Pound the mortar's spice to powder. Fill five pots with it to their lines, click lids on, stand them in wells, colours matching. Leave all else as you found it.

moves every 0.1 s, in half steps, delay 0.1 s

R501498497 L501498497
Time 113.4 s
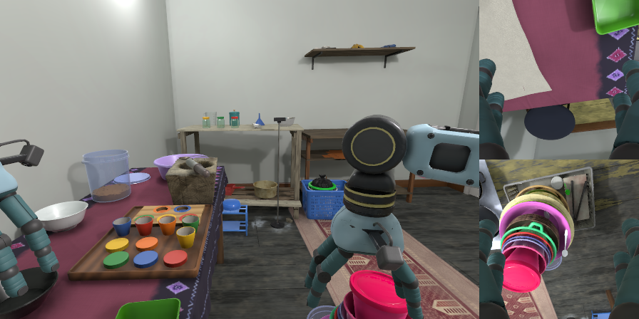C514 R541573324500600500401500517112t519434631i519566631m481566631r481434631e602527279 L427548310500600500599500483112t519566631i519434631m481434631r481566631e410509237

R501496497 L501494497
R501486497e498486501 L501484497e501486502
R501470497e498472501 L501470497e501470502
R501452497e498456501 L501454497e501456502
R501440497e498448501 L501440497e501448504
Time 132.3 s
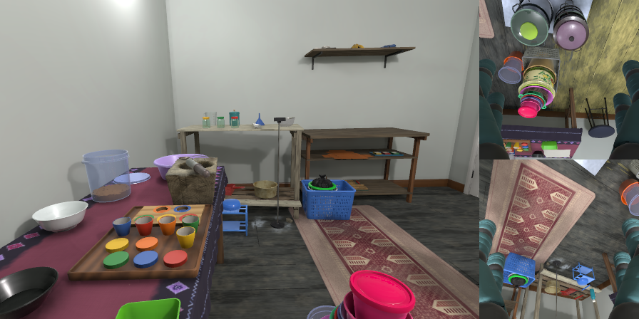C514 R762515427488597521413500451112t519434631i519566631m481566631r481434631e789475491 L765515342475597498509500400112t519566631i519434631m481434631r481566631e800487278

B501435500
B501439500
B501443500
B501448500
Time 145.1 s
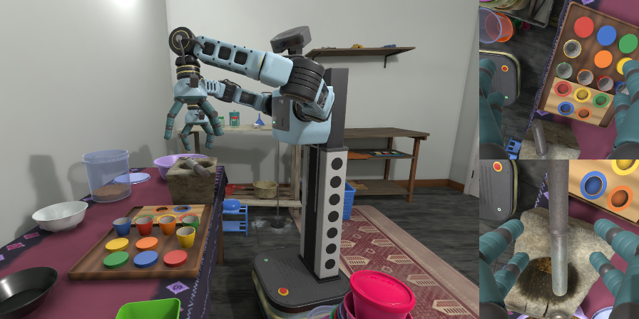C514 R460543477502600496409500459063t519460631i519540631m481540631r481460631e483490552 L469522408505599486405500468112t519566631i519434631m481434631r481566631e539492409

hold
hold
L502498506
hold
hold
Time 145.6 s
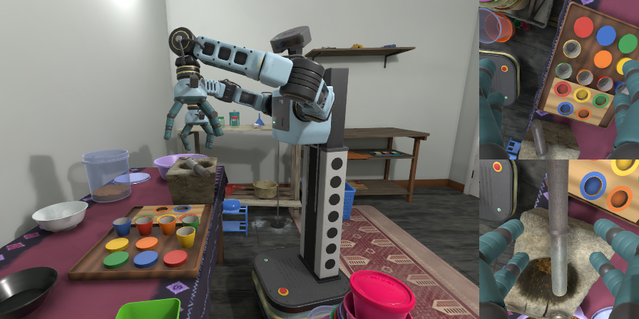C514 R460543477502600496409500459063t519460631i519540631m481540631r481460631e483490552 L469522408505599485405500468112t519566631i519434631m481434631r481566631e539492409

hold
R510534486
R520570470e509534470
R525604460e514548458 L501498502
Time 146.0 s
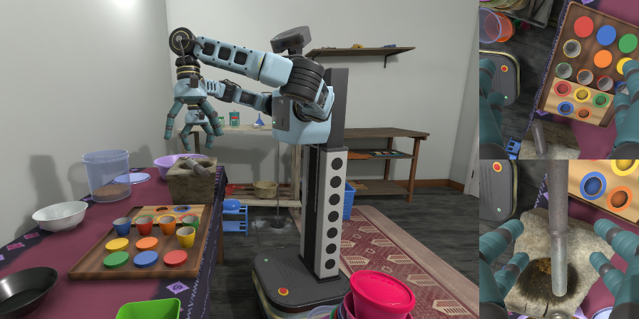C514 R460545476502600496409500459063t519460631i519540631m481540631r481460631e484493550 L469522409505599485405500468112t519566631i519434631m481434631r481566631e539492409

R522616464
R517618476
R511612488
R507606496
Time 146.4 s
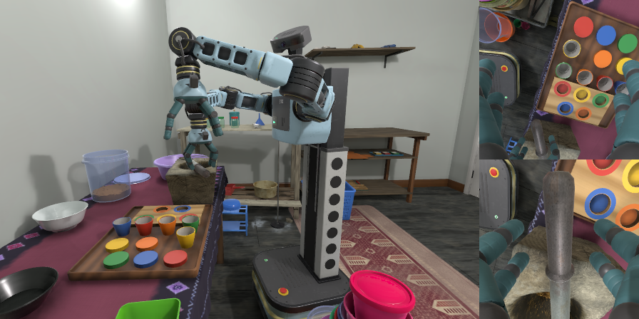C514 R463564470502600497409501458063t519460631i519540631m481540631r481460631e485502544 L469522408505599486405500468112t519566631i519434631m481434631r481566631e539492409

R504598499
R504570499498498501500
hold
hold
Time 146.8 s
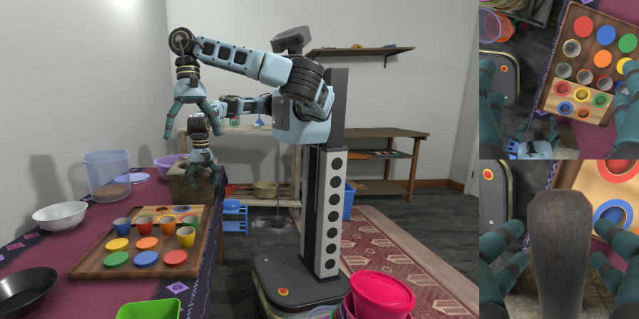C514 R464579469502600496409500458063t519460631i519540631m481540631r481460631e486509543 L469522408505599485405500468112t519566631i519434631m481434631r481566631e539492409

hold
hold
Rt500503500i500492500m500492500r500503500
Ri500488501m500488501
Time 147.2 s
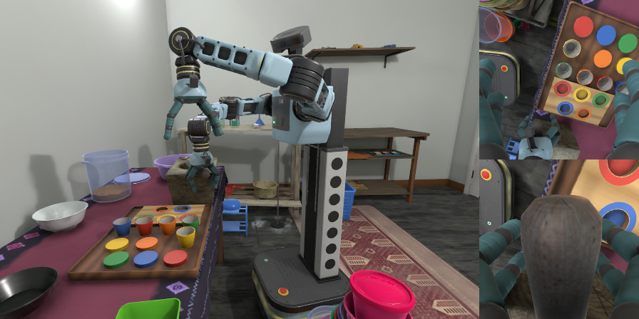C514 R464580469502600496409500458062t519460631i519539631m481539631r481460631e486509543 L469522408505599485405500468112t519566631i519434631m481434631r481566631e539492409

Ri500482498m500482498
Ri500482497m500482497
Ri500483496m500483496
Ri500483495m500483495
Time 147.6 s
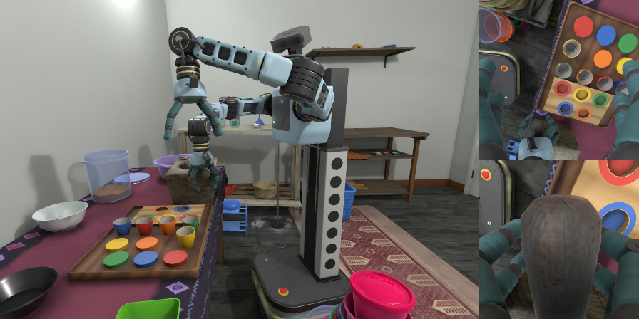C514 R464580469502600496409500458041t519463631i519520629m481520629r481463631e486509543 L469522408505599485405500468112t519566631i519434631m481434631r481566631e539492409

Ri500484494m500484494
Ri500484493m500484493
Ri500485492m500485492
Ri500486491m500486491
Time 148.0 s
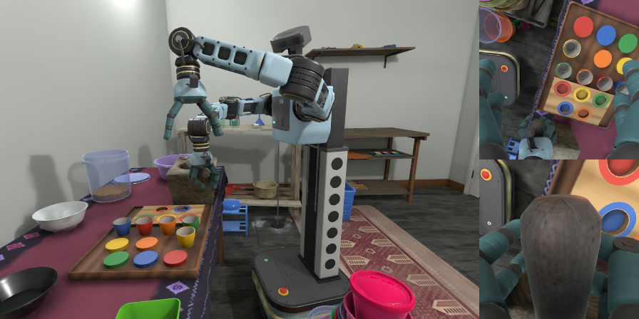C514 R464580469502600496409500458023t519463631i519502622m481502622r481463631e486509543 L469522408505599485405500468112t519566631i519434631m481434631r481566631e539492409

Ri500486490m500486490
Ri500487489m500487489
Ri500488489m500488489
Ri500489488m500489488
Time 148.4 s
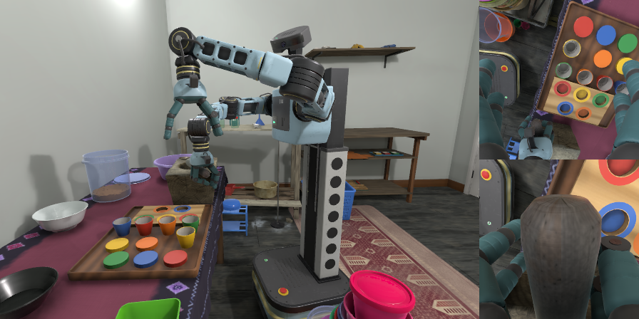C514 R464580469502600496409500458008t519463631i519487611m481487611r481463631e486509543 L469522408505599485405500468112t519566631i519434631m481434631r481566631e539492409

Ri500495492m500494492
Ri500495491m500495491
Ri500497493m500497493
Ri500497493m500498493
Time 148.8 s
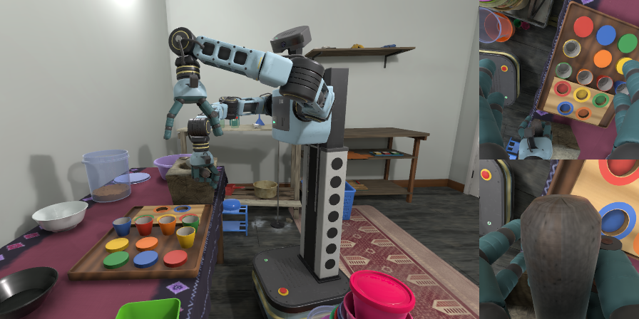C514 R464580469502600496409500458001t519463631i519480600m481480600r481463631e486509543 L469522408505599485405500468112t519566631i519434631m481434631r481566631e539492409

Ri500499493m500499493
Ri500499494m500499494
Ri500500494m500500494
Ri500500494m500500494
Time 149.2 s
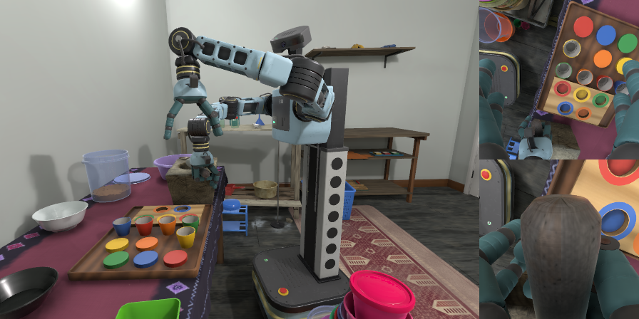C514 R464580469502600496409500458000t519463631i519478593m481478593r481463631e486509543 L469522408505599485405500468112t519566631i519434631m481434631r481566631e539492409

Ri500500494m500500494
Ri500500494m500500494
Ri500501494m500500494
Ri500501494m500500494
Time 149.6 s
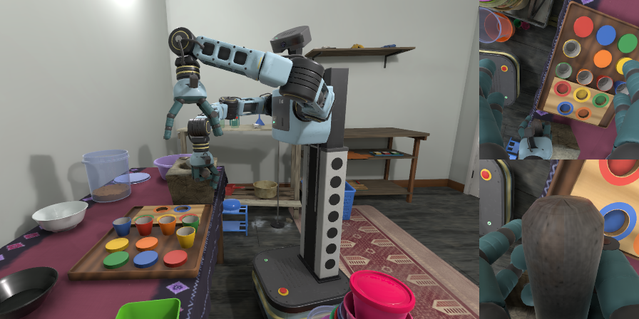C514 R464580469502600496409500458000t519463631i519479588m481479588r481463631e486510543 L469522408505599485405500468112t519566631i519434631m481434631r481566631e539492409

Ri500501494m500500493
Ri500500493m500500493
hold
hold
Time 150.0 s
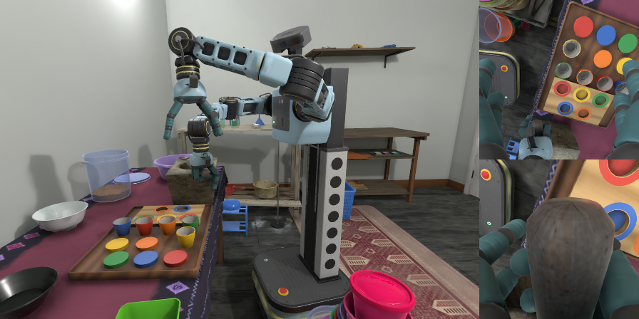C514 R464580469502600496409500458000t519463631i519479582m481479583r481463631e486510543 L469522408505599485405500468112t519566631i519434631m481434631r481566631e539492409

hold
R501492504
hold
hold
hold
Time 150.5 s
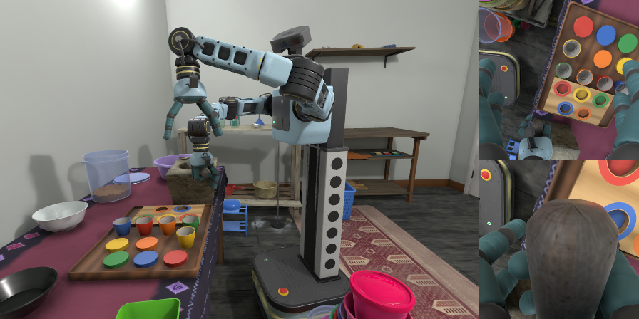C514 R464580469502600496409500458000t519463631i519479581m481479582r481463631e486509543 L469522408505599485405500468112t519566631i519434631m481434631r481566631e539492409

Rt500504500i500499505m500500503r500504500
R503494503t500520500i500499506m500500504r500512500
Rt500521500i500499507m500500506r500518498
Rt500527494i500500506m500500505r500518497
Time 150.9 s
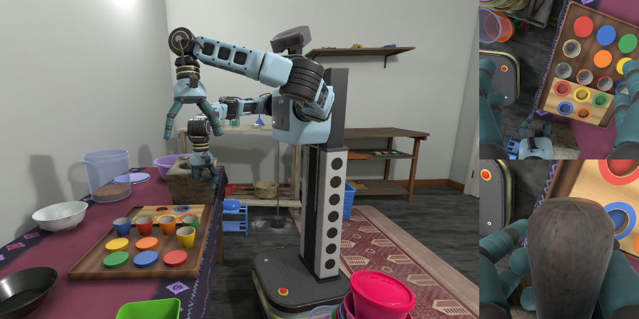C514 R464580469502600496409500458000t519477632i519479587m481479588r481472631e486509543 L469522408505599485405500468112t519566631i519434631m481434631r481566631e539492409

Rt500529487i500500499m500499500r500517496
Rt500527485i500500495m500500493r500517495
Rt500524484i500500492m500499492r500516493
Rt500520486i500498491m500499492r500516493
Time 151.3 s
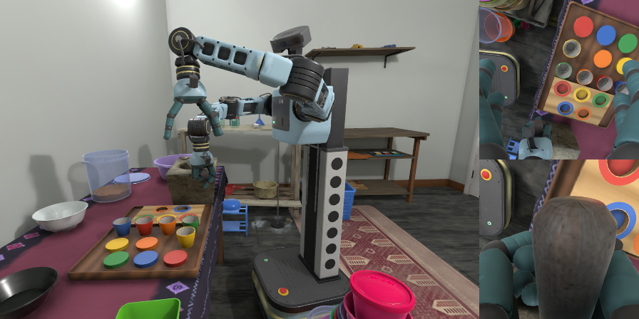C514 R464580469502600496409500458000t519504620i519481585m481479587r481491626e486509543 L469522408505599485405500468112t519566631i519434631m481434631r481566631e539492409

Rt500518486i500496490m500499491r500515491
Rt500516488i500495495r500514491
Ri500494499r500514490
hold
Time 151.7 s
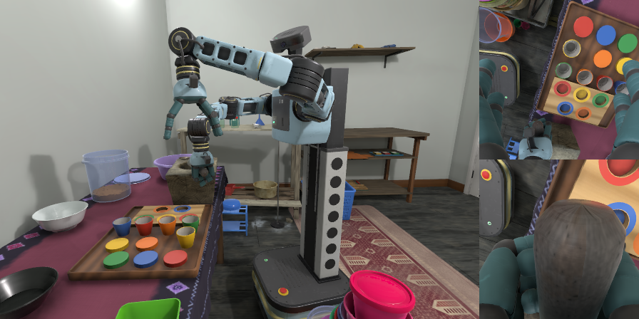C514 R464580469502600496409500458000t519512614i519483583m481480583r481504618e486509543 L469522408505599485405500468112t519566631i519434631m481434631r481566631e539492409

hold
R500472515508502504500
R499450523513502506500e503464497
R506428532501506502500i500495500m500498502r500512488
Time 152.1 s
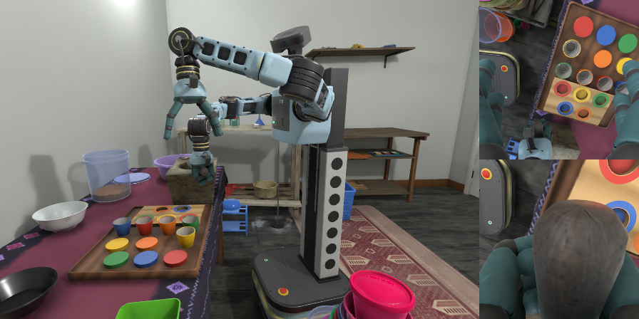C514 R464577470501600499409500458000t519512614i519483584m481480583r481506616e486507543 L469523408505599486405500468112t519566631i519434631m481434631r481566631e539492409

R515422533481510493500i500494499m500497503
R508424531469516489500m500495501
R496422527465520488500m500494500r500511488
R477436520467526490500m500494499
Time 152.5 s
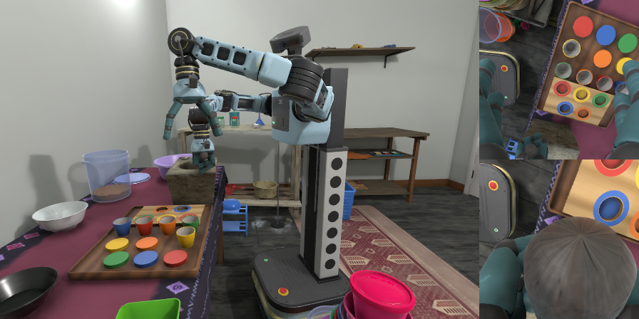C514 R464567474505598482406499466000t519512614i519483584m481480584r481508613e478500558 L469522409505599485405500468112t519566631i519434631m481434631r481566631e539492409

R460450513468530491500m500494499
R451464510470532493500
R447468511469532495500e487502552
R448470515470532497500
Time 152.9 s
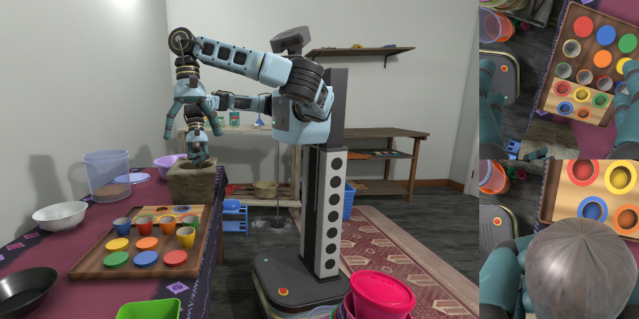C514 R457561475506591460402499483000t519512614i519483584m481480583r481508612e474502571 L469523408505599486405500468112t519566631i519434631m481434631r481566631e539492409

R450472522470532499500
R453476530473534500500
R452480534473536502500
R453482538475538502500
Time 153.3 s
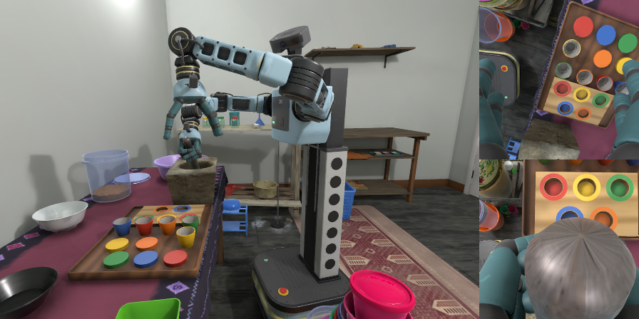C514 R448558478498581441400499502000t519512614i519483584m481479583r481508612e473503583 L469522408505599486405500468112t519566631i519434631m481434631r481566631e539492409

R453482538476538504500
R456480539476538504500
R458480541475538506500e506484544
R465478541475536508500
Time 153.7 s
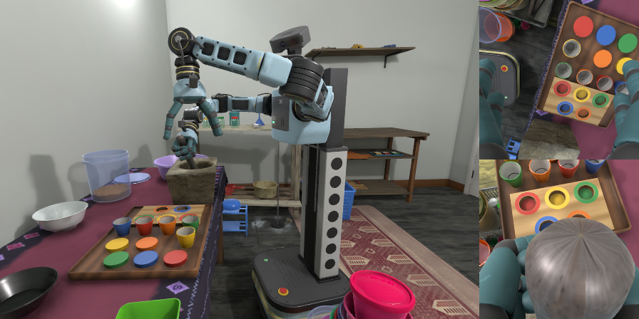C514 R439556483482568429403500524000t519512614i519483584m481479583r481508612e474504594 L469523408505599486405500468112t519566631i519434631m481434631r481566631e539492409

R472480543474534510500
R476482543474534510500i500494500m500499502r500511488
R481484544472534511500i500494499m500499504
R493482549469530514500m500499506r500510488
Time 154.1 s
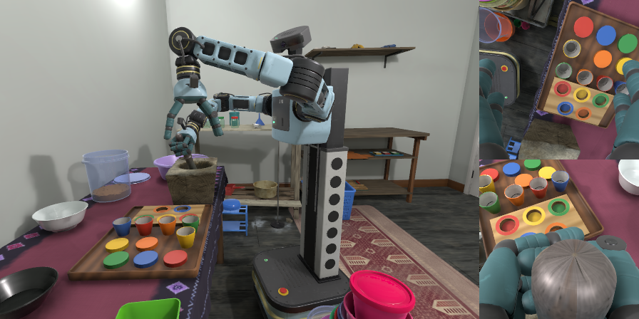C514 R434552489464554424410499543000t519512614i519483584m481480582r481509610e476505602 L469522408505599486405500468112t519566631i519434631m481434631r481566631e539492409

R505476555464526520500m500498504r500510488
R515476558462524525500m500497503r500510488
R520472561462522527500i500495501m500496502r500510488e560630569
R520470561463522529500i500496501m500495501r500509488e571634559
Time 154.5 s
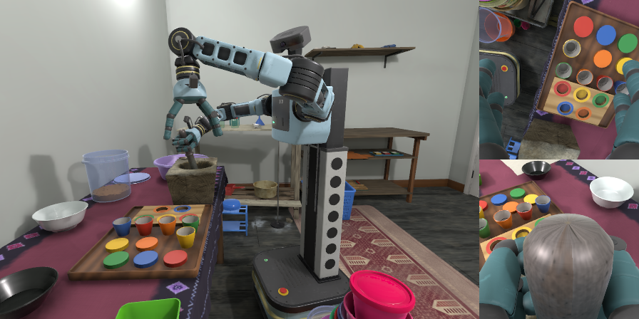C514 R435548497448533421416499554000t519512614i519483584m481480582r481511607e482522614 L469522408505599486405500468112t519566631i519434631m481434631r481566631e539492409

R520468563463522529500r500509488e584634546
R518470563461524529500m500494500r500509488e595632535
R518472562462522527500m500494499r500509488e601626520
R513480548473518519500m500494500r500509488
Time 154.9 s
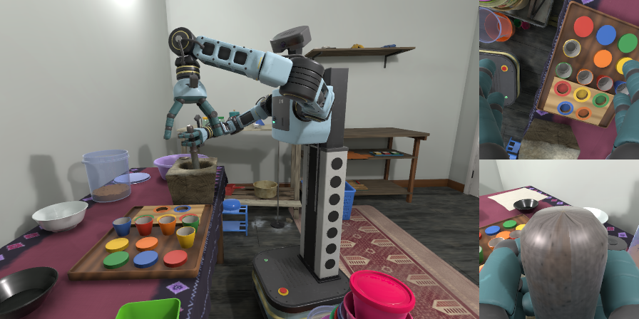C514 R438541506436508423423499564000t519512614i519483584m481480581r481511606e495542621 L469522408505599486405500468112t519566631i519434631m481434631r481566631e539492409

Rm500497503r500509488
Rm500499504r500509488
R499502504
Rr500509488
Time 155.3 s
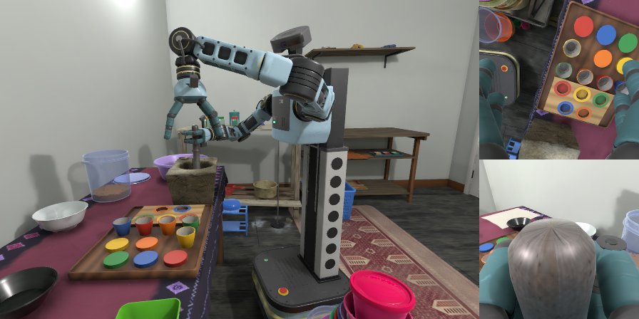C514 R438540509433500426426500567000t519512614i519483584m481480581r481511605e501549622 L469522409505599485405500468112t519566631i519434631m481434631r481566631e539492409

Rr500508488
hold
hold
R502502499r500508488
